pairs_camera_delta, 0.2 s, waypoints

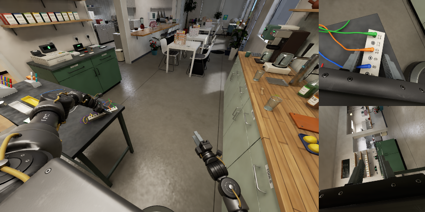R 224 185 697, -28 -63 72, 1 75 66, 37. L -415 39 920, 49 38 78, 56 55 -62, 54. Head 24 41. Camera 655, 0 -75 -66

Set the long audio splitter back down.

L: position x=-6 y=-5 z=-10 rotation rx=-0.5 ry=+0.0 rz=+0.0
